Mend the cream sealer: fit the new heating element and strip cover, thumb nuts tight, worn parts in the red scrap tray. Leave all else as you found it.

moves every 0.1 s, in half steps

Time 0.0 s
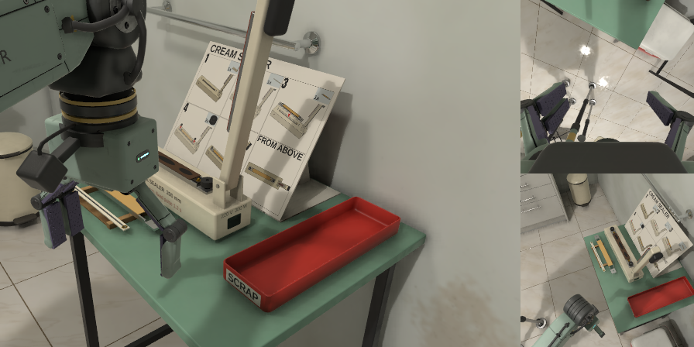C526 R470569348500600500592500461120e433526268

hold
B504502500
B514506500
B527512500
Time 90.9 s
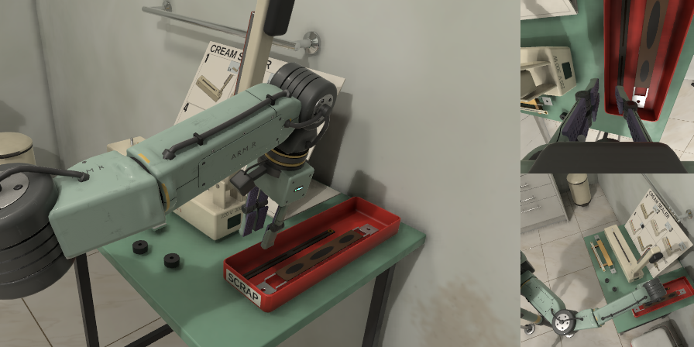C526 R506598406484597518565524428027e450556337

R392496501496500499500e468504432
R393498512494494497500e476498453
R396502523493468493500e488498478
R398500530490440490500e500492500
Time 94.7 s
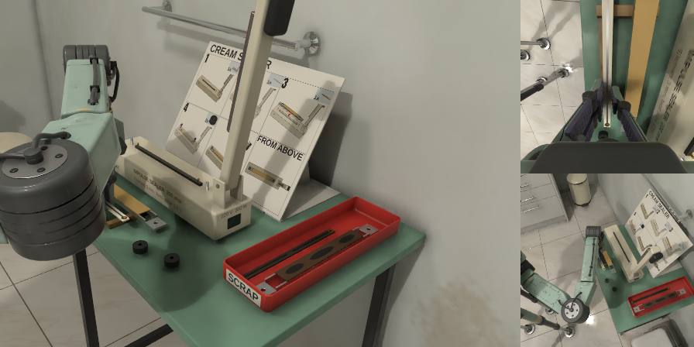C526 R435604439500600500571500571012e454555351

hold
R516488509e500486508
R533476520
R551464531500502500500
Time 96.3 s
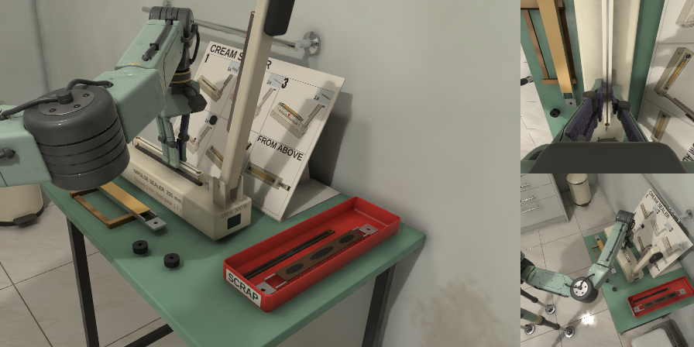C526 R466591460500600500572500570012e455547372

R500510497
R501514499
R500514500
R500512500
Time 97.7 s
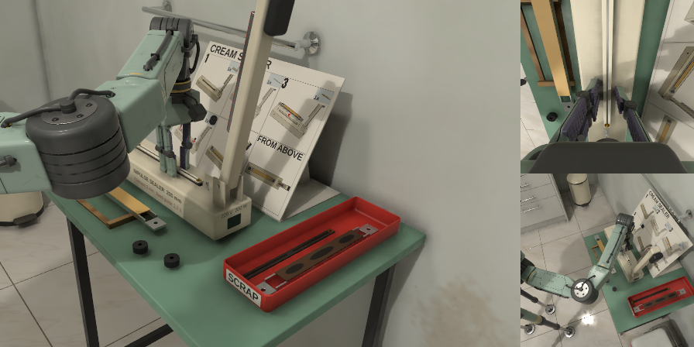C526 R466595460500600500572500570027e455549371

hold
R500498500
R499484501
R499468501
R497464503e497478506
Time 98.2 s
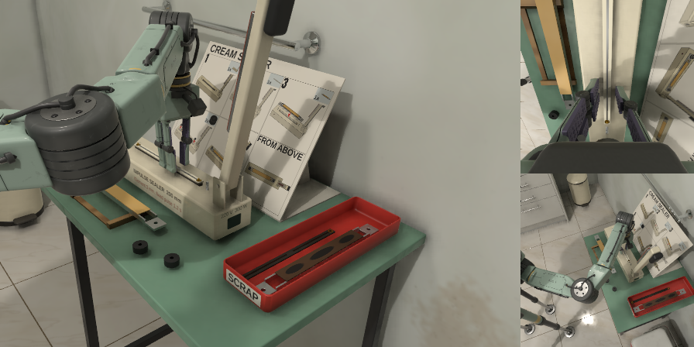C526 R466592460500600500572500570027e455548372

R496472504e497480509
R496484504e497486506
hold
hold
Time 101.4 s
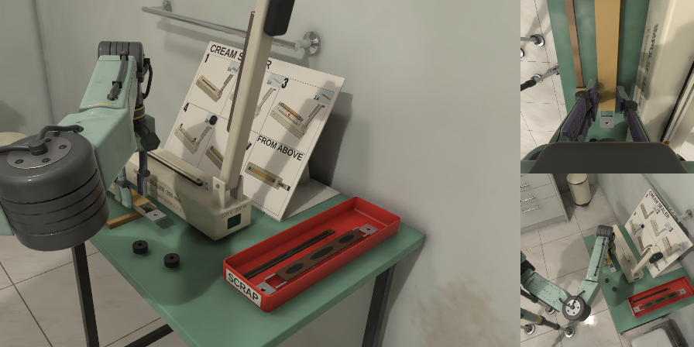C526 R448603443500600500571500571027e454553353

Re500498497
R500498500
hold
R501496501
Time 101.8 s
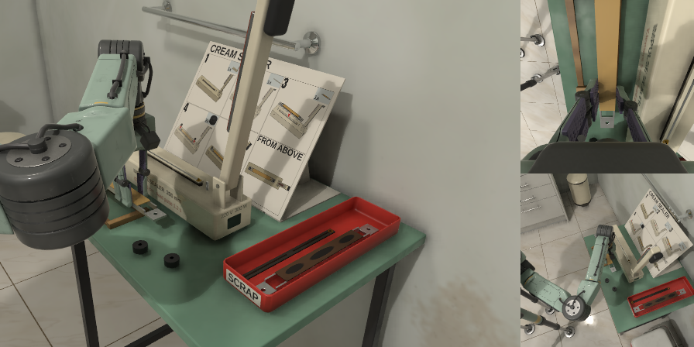C526 R448603443500600500571500571027e454553353

R510480501
R524460503
R543442513501502501500
R562438525e498448526
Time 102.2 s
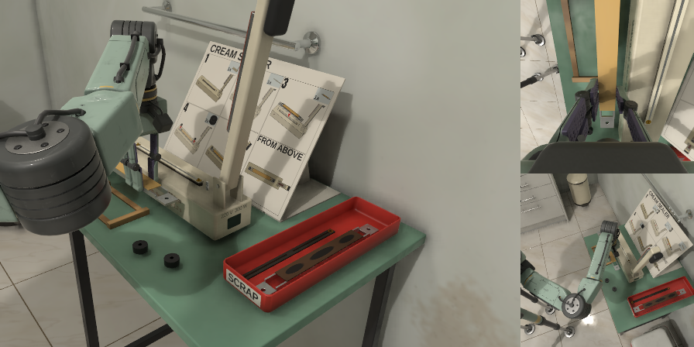C526 R455593445499600500571500570027e454550355

R572452540500502500500e497438541
R574472550e499460554
R557494545501502499500
R539502531
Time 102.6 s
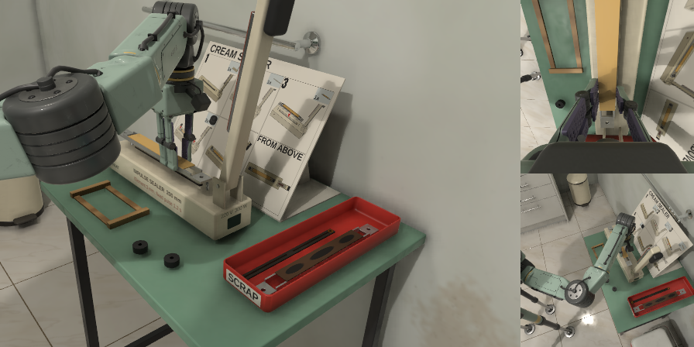C526 R469588454499600500572501569027e454541366

R519504515
hold
hold
hold
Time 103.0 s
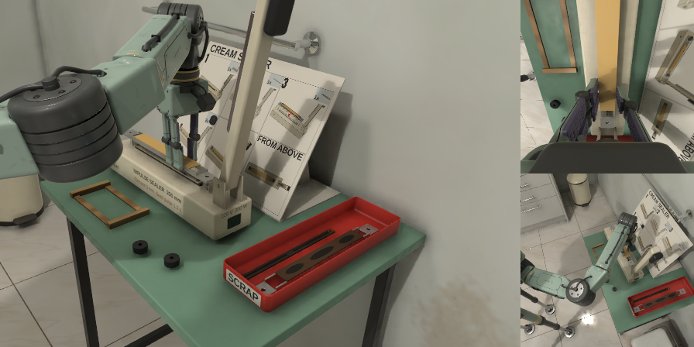C526 R471589455500600500572500569027e454542368

R500506500
R501512499
R501516499
R500514500
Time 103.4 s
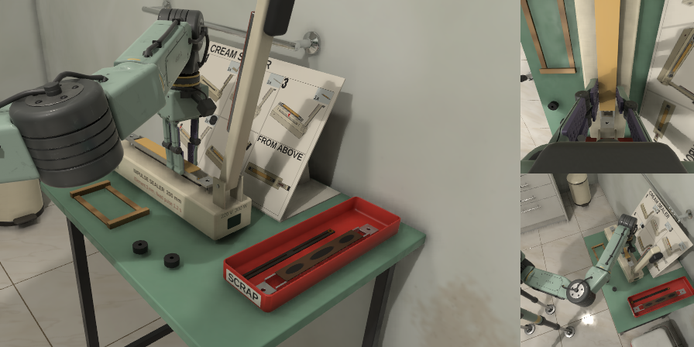C526 R471591455500600500572500569027e454543367

R500514500
R500514500
R500514500
R500512500
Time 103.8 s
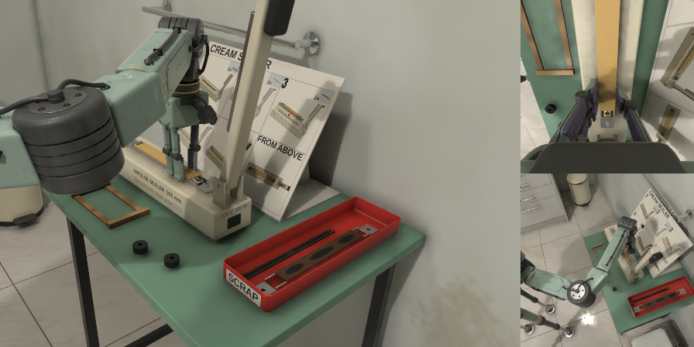C526 R471595455500600500572500569027e455545367

R500506500
R500504500
R500504500500500500500
hold
R500504500500500500515
hold
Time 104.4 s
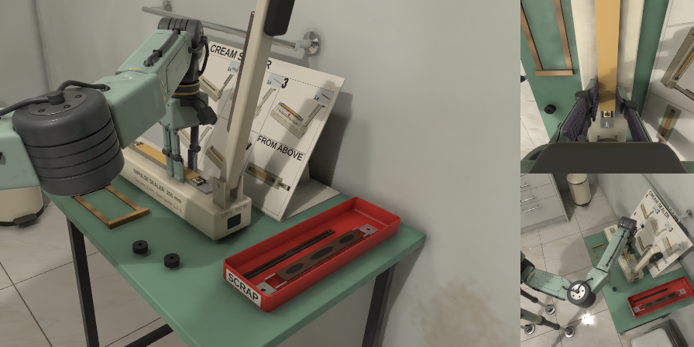C526 R471595455500600500572500569030e455546367

hold
hold
hold
hold
R500498500
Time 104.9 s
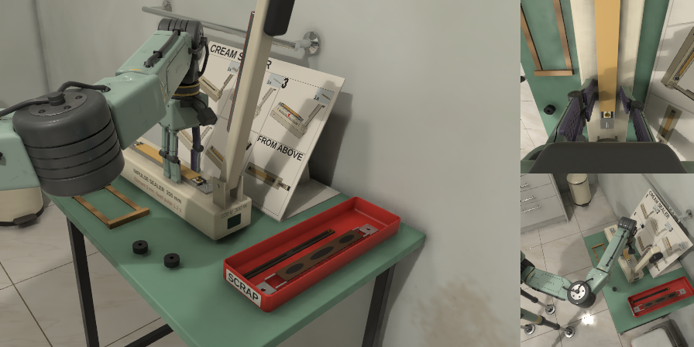C526 R471595455500600500572500569043e455546367

R500484500
R499466501e496474502
R496448504
R493438507
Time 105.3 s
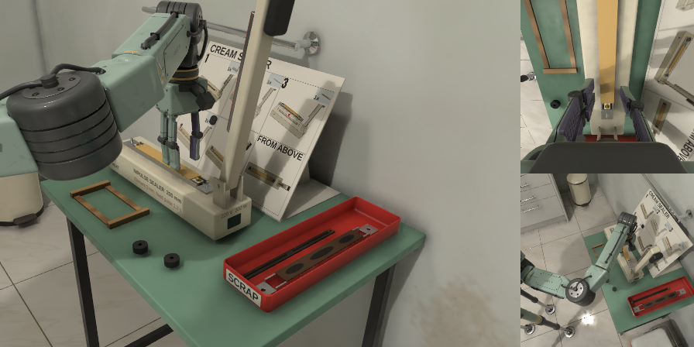C526 R470586456500600500572500569043e454541368

R492450509
R493466507
R497484503
hold
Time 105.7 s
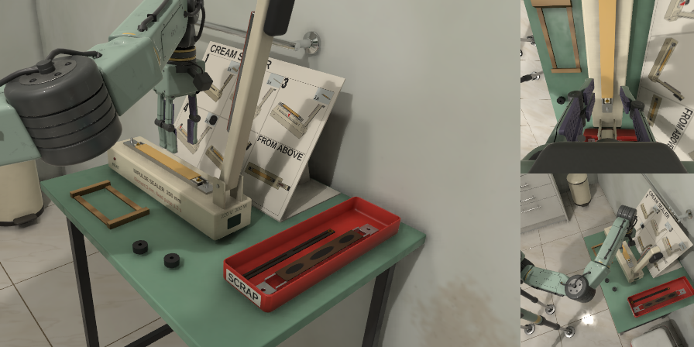C526 R469580457500600500572500569042e453538370

hold
R495506482500486500492
R489512459500472500500e500506456
R485520437500458500500e499516434
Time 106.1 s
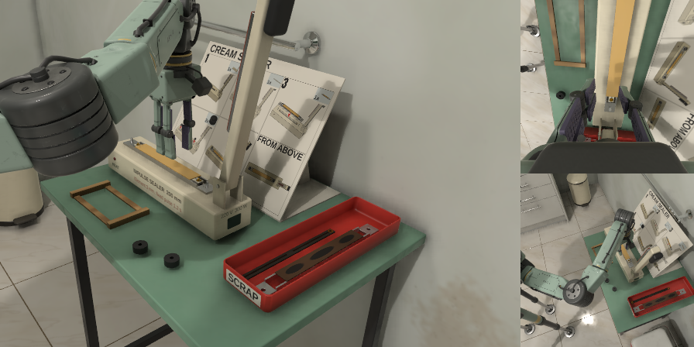C526 R468581453500600500565500576039e453539365

R481528421500444500500e497528421
R479536414500438500500e492528413
R479540414500436500500e480504410
R479542414499436501500e476506412
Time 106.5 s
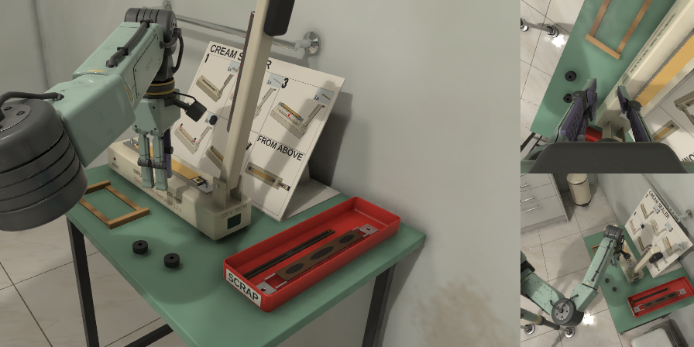C526 R463590432501600501518499598035e451543346

R479544414499436501500e476528417
R481544421499438501500e475536424
R481542427499444501500
R486536445499460501500
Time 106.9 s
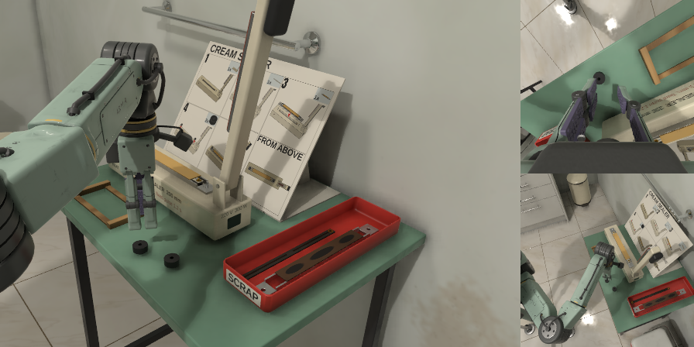C526 R459598417500600501479499598035e445550328

R492526468499478501500
R497516486497490500500
hold
R499500501500500500500
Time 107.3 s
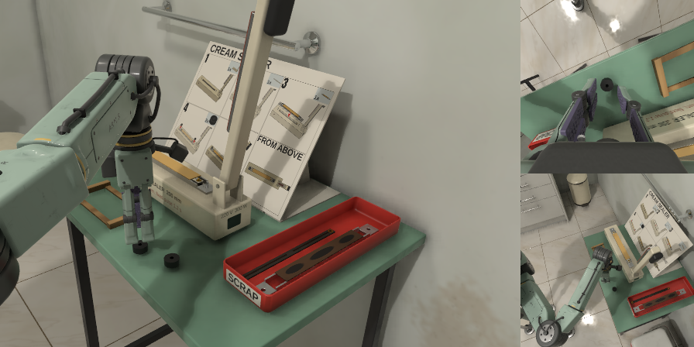C526 R458602413500600500468500595035e443553324

hold
R500502500
R501510499
R501520499
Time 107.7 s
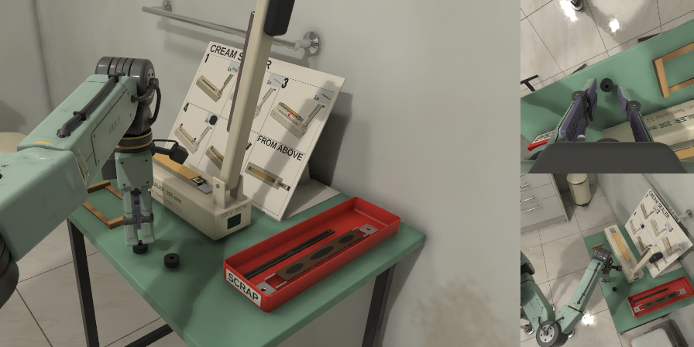C526 R458604413500600500468500595035e443554324

R500524500
R500524500
R500520500
R500516500500500500465
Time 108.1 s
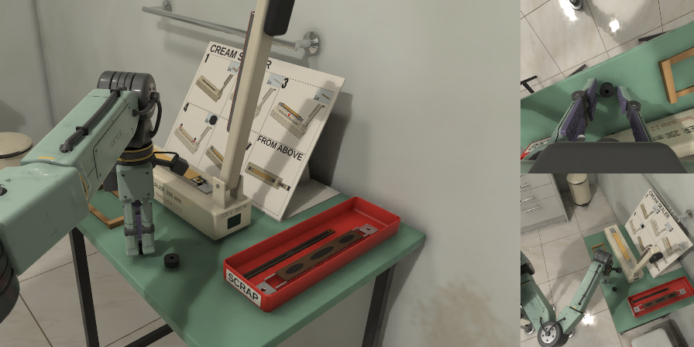C526 R458608413500600500468500595035e443557324

R500510500e500498503
R500506500
hold
R500498500
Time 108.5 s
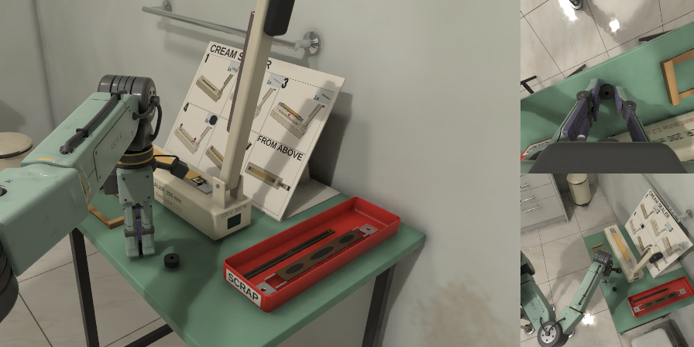C526 R458609413500600500468500595024e443556324

R500490500
R500482500
R500482500
R500486500
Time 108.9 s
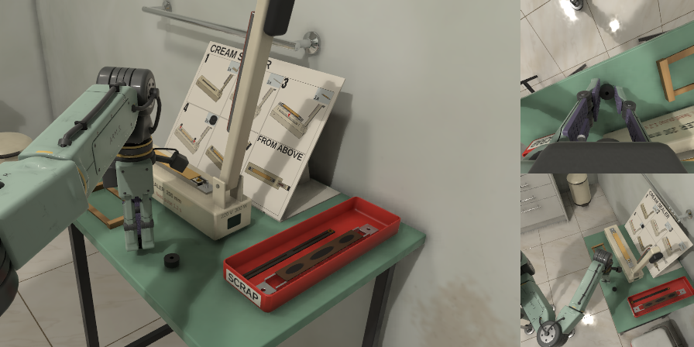C526 R458606413500600500468500595023e443555324

R500492500
hold
hold
hold
R495492520500492500500
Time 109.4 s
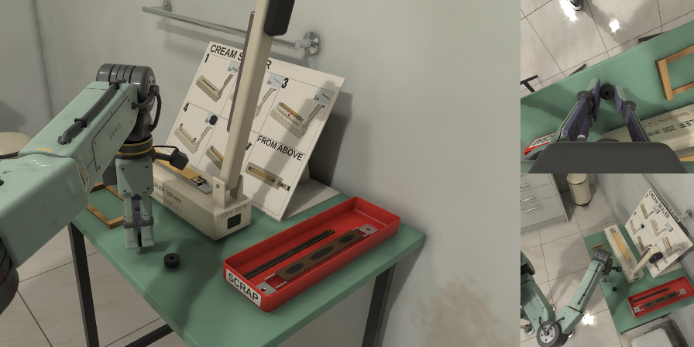C526 R458605413500600500468500595023e443555324

R489484541500482500500
R482474563500474500500e529482560
R478466579500468500500e532476574
R476464587500462500500e531474584
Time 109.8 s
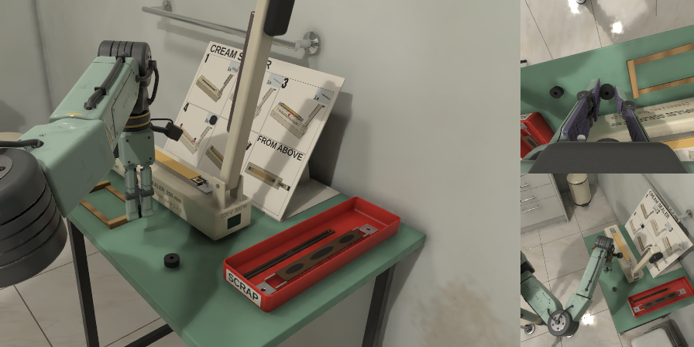C526 R454599428500600500448500586023e449551337

R475464589500460500500e527480588
R475462591501460499500e521478591
R475462591501462499500e516480594
R475464591501462501500e510482592
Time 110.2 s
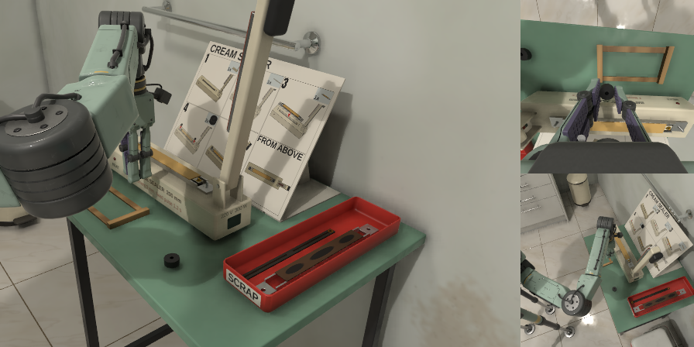C526 R448591448500600500425500566023e454546357

R475464591501460501500e504480595
R475466591501462499500e499482592
R473466593501462499500e493484595
R475468594501460499500e487486595
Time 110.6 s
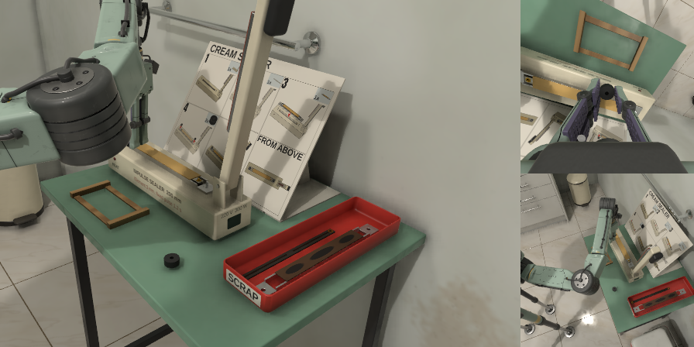C526 R442583468500600499409500541023e454542379

R475472591501462499500e480482594
R475476589501464499500e476484590
R477482583503466500500e476494579
R484494564503476500500e479498560
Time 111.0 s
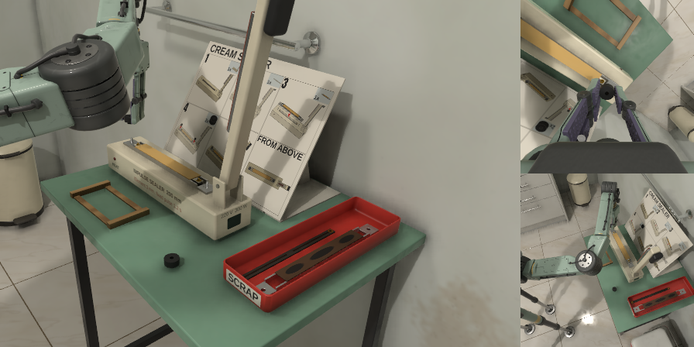C526 R438579485500600500402500518023e449539399

R490504543501488499500
R495504520
hold
hold
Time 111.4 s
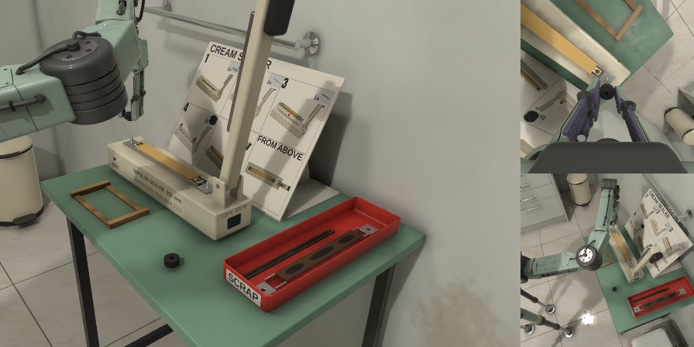C526 R436579491500600500401500513023e447539404

hold
R501512501
R500520500
R500524500
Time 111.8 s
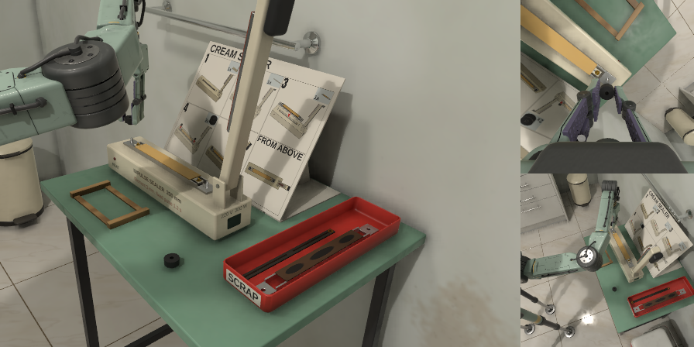C526 R436581491500600500401500513023e447541404

R501524499
R500524500
R500524500
R500524500e503508497
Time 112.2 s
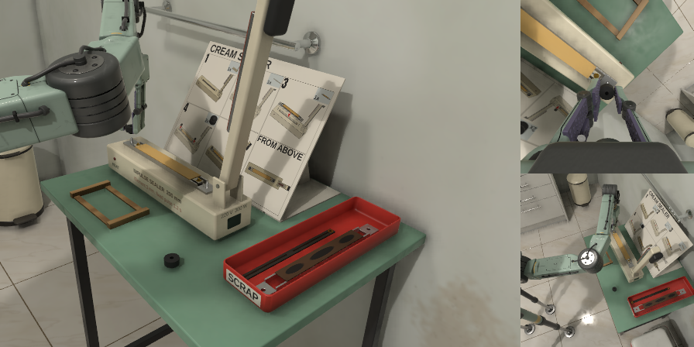C526 R436587491500600500401500513023e448544403

R500524500e503506497
R500520500
R500516500
hold
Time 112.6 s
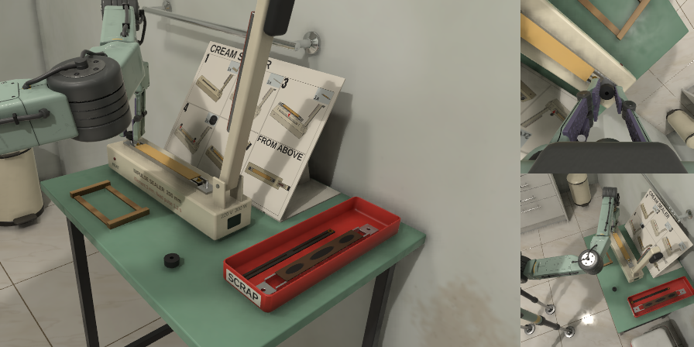C526 R436591491500600500401500513023e448545403

hold
R501500501
hold
R501500501500508500500
R501500501501546501500
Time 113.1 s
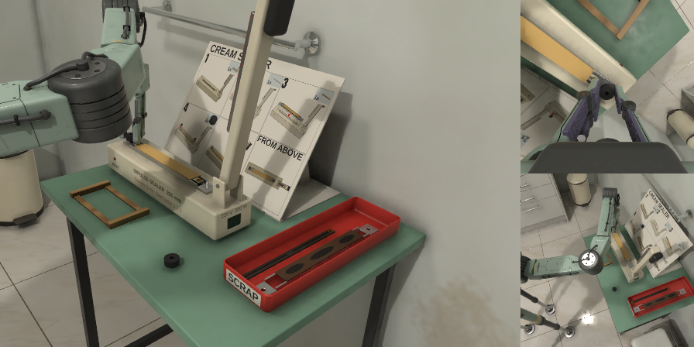C526 R436591491500600500401500515023e448546403

R501500501500586500500e499490499
R501500501500602500500
R501500501500608500500e499488499
R503500500500606500500
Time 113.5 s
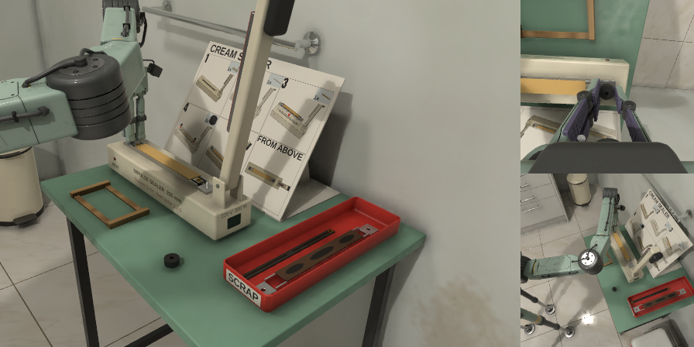C526 R436591491500600500427500569023e448544403

R503500500500608500500e500490494
R503500500500608500500
R503500500500608500500e498484496
R503500500500608500500
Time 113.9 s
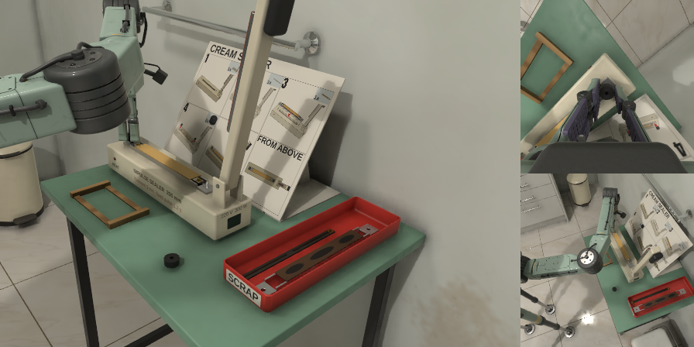C526 R436591491500600500511500599023e448542402

R503500500500606500500e498488496
R501500499500606500500
R501500499500608500500e497482497
R501500499500606500500
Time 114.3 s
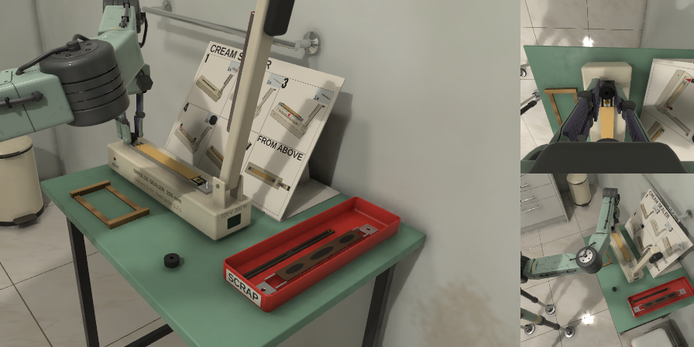C526 R436591491500600500573500568023e447539402

R501500499500608500500e497482497
R501500499500608500500
R501500499500606500500e496482499
R501500499499608501500
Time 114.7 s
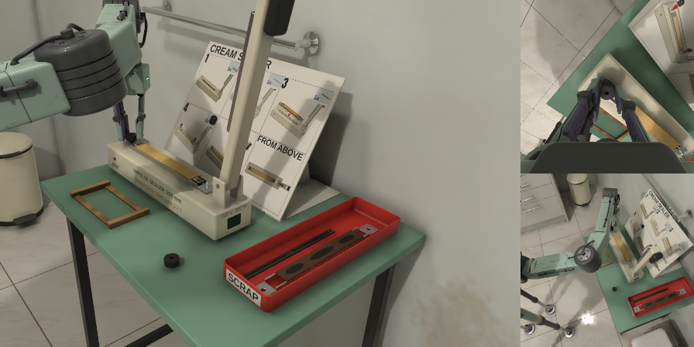C526 R436591491500600500599500485023e447535401

R500500497500608500500e494478497
R499500499500606500500
R499500499499606501500e493478499
R500500500499608501500
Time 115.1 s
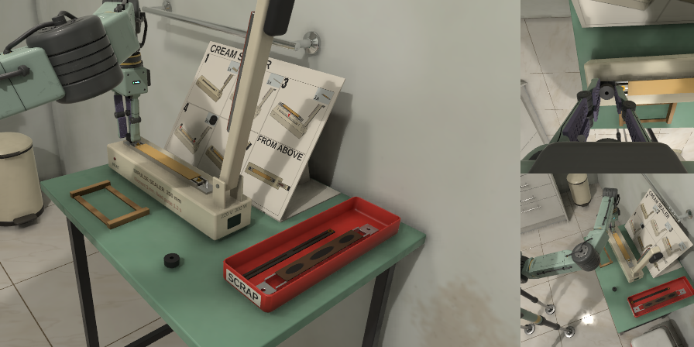C526 R436591491500600500557500418023e445531401

R500500500500608500500e500500500
R500500500500606500500
R500500500500608500500
R500500500500606500500e500500500
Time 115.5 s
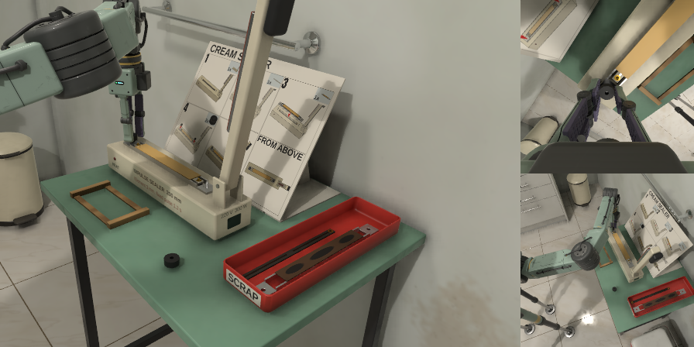C526 R436592491500600500479500402023e445530401

R500500500500606500500
R500500500500608500500
R500500500500600500512
R501500501500562500500
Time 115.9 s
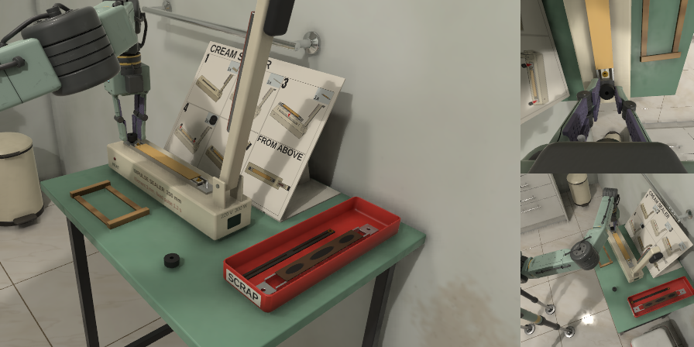C526 R436592491500600500416500445026e445529401

hold
hold
hold
hold
R499500499500458500500
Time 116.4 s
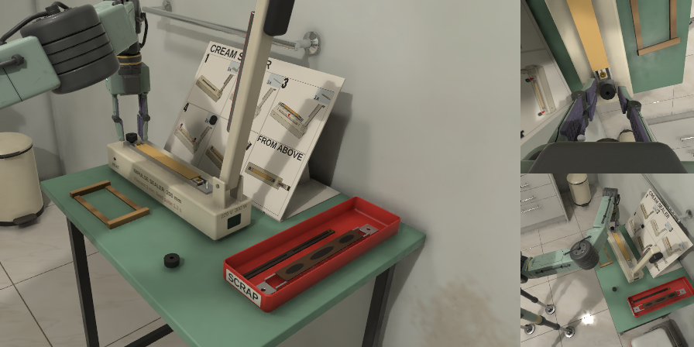C526 R436592491500600500411500454035e445529401

R499500499500416500500e506516500
R500500500500398500500
R501498501500392500500e506518500
R501500499500392500500
